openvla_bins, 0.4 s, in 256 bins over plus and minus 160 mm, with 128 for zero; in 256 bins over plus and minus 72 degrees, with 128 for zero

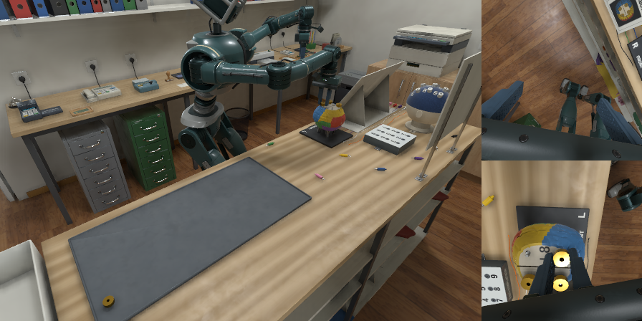R 373 -263 1232, 2 83 55, -81 -32 50, 22. L 326 -554 1461, 2 83 56, -13 55 -82, 110. Base. Camera 642, -2 -83 -56

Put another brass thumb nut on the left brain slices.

128 128 128 128 118 121 75 128 128 128 128 128 128 255 128 128 128
